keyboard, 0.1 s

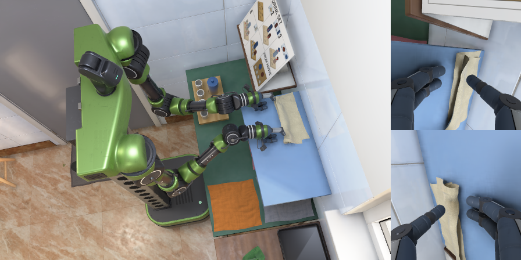R 187 1437 560, 72 69 8, -69 72 -8, 32, tips 0 -25 145, 12 24 146, -12 24 147. L 159 1439 734, 69 70 18, 67 -72 17, 35, tips 0 25 145, 12 -24 147, -12 -29 146. Base. Camera 1825, -12 91 39, 99 13 0

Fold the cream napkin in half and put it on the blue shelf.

R> a11 r4 s2 j1 z5 thumb 0 -1 0 index 0 1 0 middle 0 1 0 L> a11 r5 s2 z3 thumb 0 1 0 index 0 -1 0
